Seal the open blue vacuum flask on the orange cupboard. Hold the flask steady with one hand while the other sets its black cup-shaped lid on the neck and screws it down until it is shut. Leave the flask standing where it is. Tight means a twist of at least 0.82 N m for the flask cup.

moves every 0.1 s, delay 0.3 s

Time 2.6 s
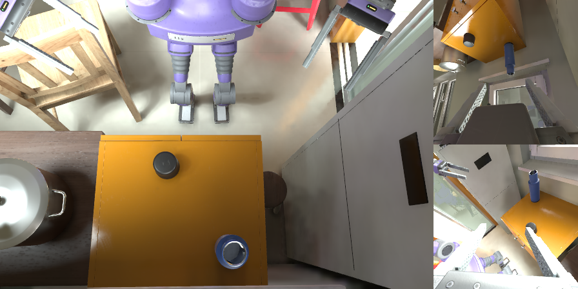C576 R442642330575559470440541431080e457620430 L557645319458562434586503449080e524622443

hold
R500496500 L500496500
R500488499e500490499 L500488499e500491499
R500480499499500500500e501480499 L500480499499500500500e499482499
R500477497e503475500 L500477497e498477499
R500482497e503477500 L500482497e497479499
R500488501501500500500e503480501 L500488501501500500500e497483500
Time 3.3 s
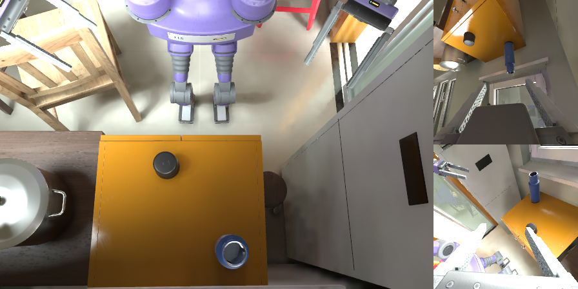C576 R442638331575559470440541431080e457619430 L557641319458562433586503449080e524621442

R500497504e503489501 L500497504
hold
hold
L500498502500500500500
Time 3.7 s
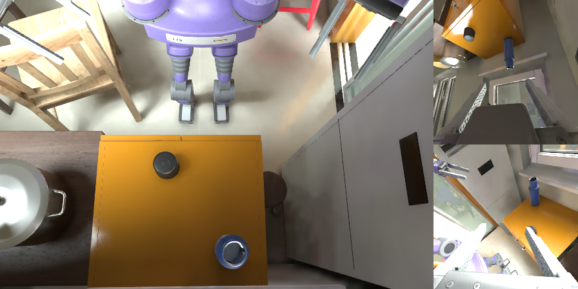C576 R442631330575559470440541431080e458609429 L557634318458562433586503449080e523611442

R500498500
L499501498500501499500
L494511500499505493500
L487523503497510486500
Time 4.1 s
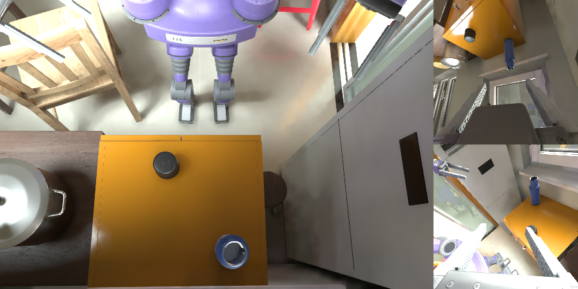C576 R442631331575559470440541431080e459608430 L557634319458562433586503449080e522611442

L478535505495517479500
L472544506493523473500
L470548504491526470500
L469548502490528470500
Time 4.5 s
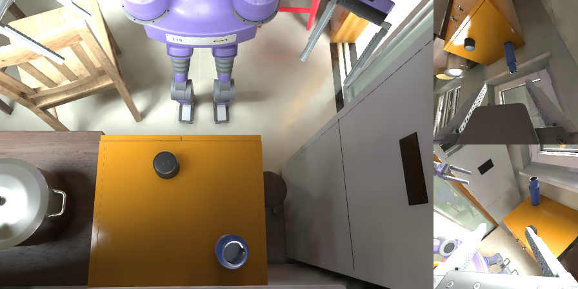C576 R442631330575559470440541431080e459608430 L553642320460566436579489440080e522611445

L468548501490529471500
L468547500489530471500
L468545498488531471500
L467544495487531472500
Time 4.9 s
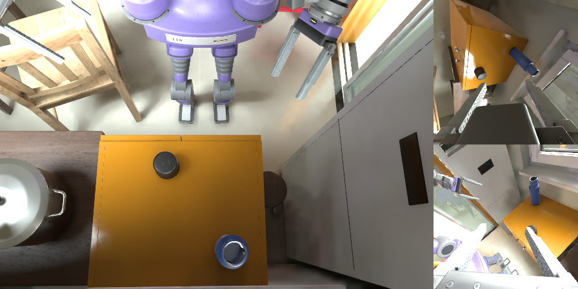C576 R442631330575559470440541431080e459608430 L540663321466573440537451421080e526614456

L465543493486531473500
L464542492485531474500
L463541490485531474500
L462540489484530474500
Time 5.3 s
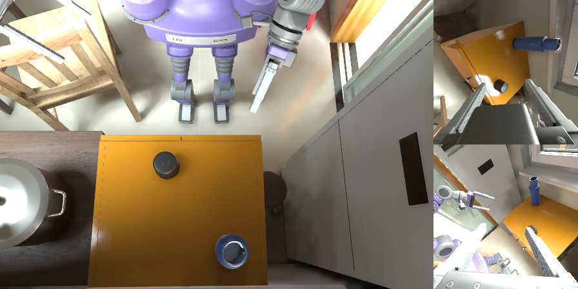C576 R442631330575559470440541431080e459608430 L525683320471574440474433430080e535614459

L460539488483529475500
L459539488482528476500
L458538488482527476500
L458538488481526476500
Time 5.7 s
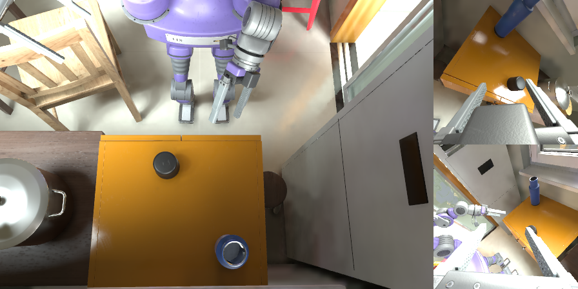C576 R442631330575559470440541431080e459608430 L509701316470570435425441471080e543610448

L458537488481525477500
L460535490482523479500
L468527493486517484500
L479518496491511489500
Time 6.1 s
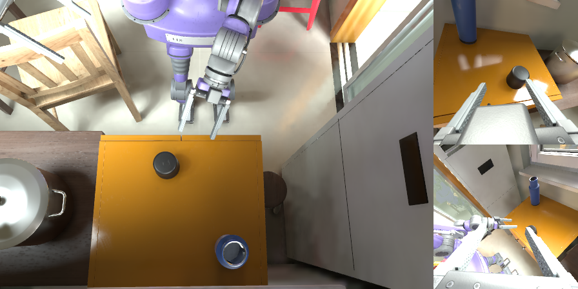C576 R442631330575559470440541431080e459608430 L490718311466560428406471520080e539608419

L488510498495506494500
L494505499497503497500
L498502499
hold
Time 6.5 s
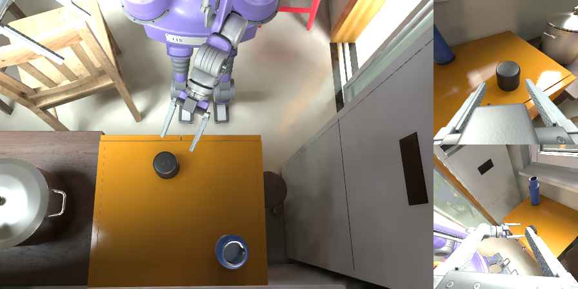C576 R442631330575559470440541431080e459608430 L478728308461553425411498545080e526616394

hold
hold
L496506492501501500500
L492513484
L490516480
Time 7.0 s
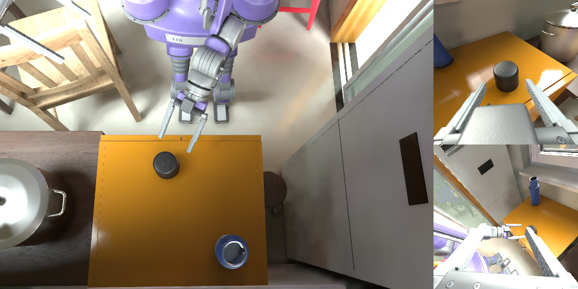C576 R442631330575559470440541431080e459608430 L477729308461553424411500546080e524617392

L489516480
L489514480
L491513481
L493511485
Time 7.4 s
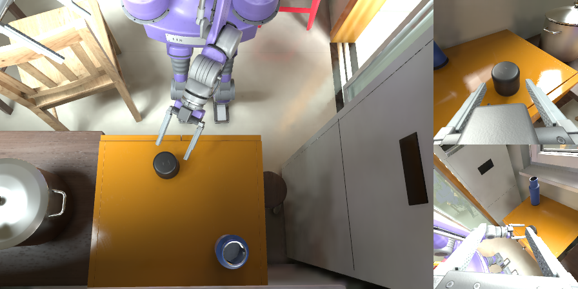C576 R442631330575559470440541431080e459608430 L474734303460553425412500547080e521621386

L494508488
L496504493
hold
hold
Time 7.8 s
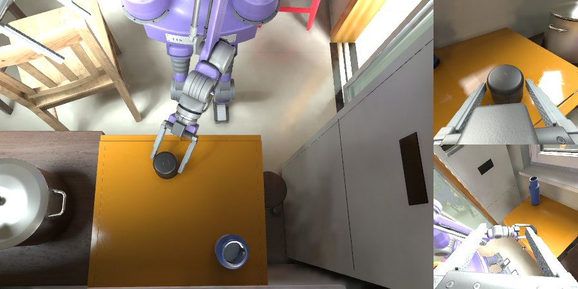C576 R442631330575559470440541431080e459608430 L470739295460553425412500547080e517627378

L500500501500500500460
L500500500500500500460
L500500500500500500460
L501500500500500500490
